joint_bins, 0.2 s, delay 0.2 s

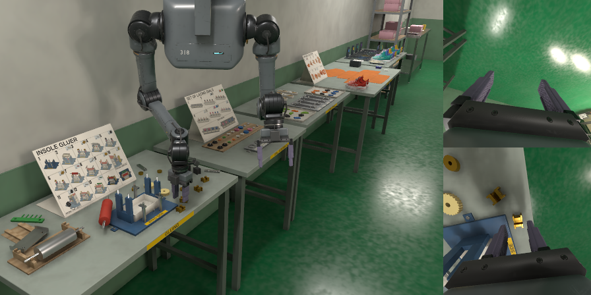R joints -22 4 -35 93 28 -71 39, 217 -84 67, 0 0 -100, 53 85 -1, 42. L joints -11 6 0 126 1 -94 -1, 417 279 328, 34 8 -94, 2 100 9, 94. Torso joints 716. Base. Camera 1691 113 908, -92 -2 -38, -3 100 2

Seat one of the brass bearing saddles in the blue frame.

128 124 132 121 125 133 129 113 128 128 128 128 128 128 128 255 128 128 128 128
